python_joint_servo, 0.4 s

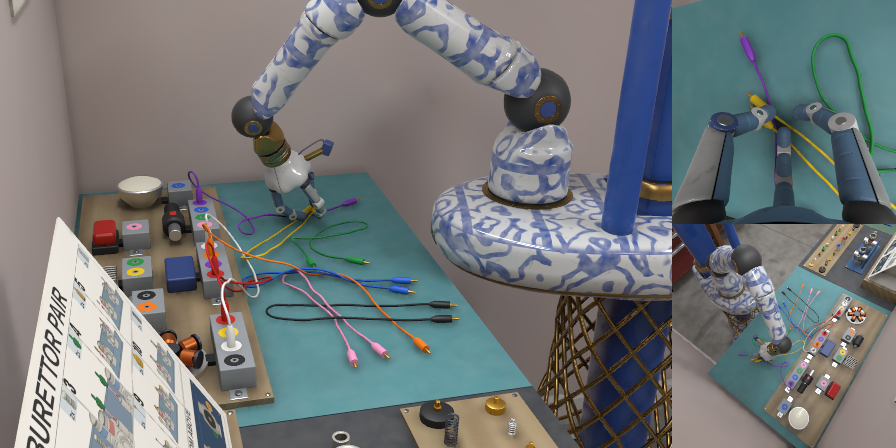R joints -10 49 -16 96 -12 59 -68, 459 -102 844, -38 -36 -85, 19 87 -45, 24, tips 0 -20 147, 18 10 147, -17 10 147. Torso joints 538. Base. Camera 351 1390 1476, 3 -91 -41, -100 -4 1
arm.servo_j([-0.182, 0.856, -0.284, 1.676, -0.204, 1.033, -1.191])
arm.gripper.move(0.024)
arm.move_thumb(0.000, -0.020, 0.147)
arm.move_index(0.018, 0.010, 0.147)
arm.move_middle(-0.017, 0.010, 0.147)
torso.move(0.538)
base.move(0.000, 0.000, 0.000)

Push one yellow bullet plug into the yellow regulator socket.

arm.servo_j([-0.200, 0.826, -0.286, 1.755, -0.210, 0.990, -1.168])
arm.gripper.move(0.025)
